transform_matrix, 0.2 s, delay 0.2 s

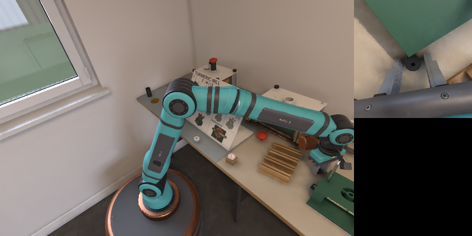R 636 -512 15, 0 0 -100, -96 28 0, 37. Base. Camera -32 -697 754, 33 73 -60, 85 -51 -15
matrix: -0.275 -0.961 -0.001 0.636 -0.961 0.275 0.005 -0.512 -0.005 0.002 -1.000 0.015; gripper: 0.037
base: 0.000 0.000 0.000

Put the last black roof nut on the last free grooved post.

matrix: -0.275 -0.961 -0.005 0.637 -0.961 0.275 -0.002 -0.512 0.003 0.004 -1.000 0.014; gripper: 0.025
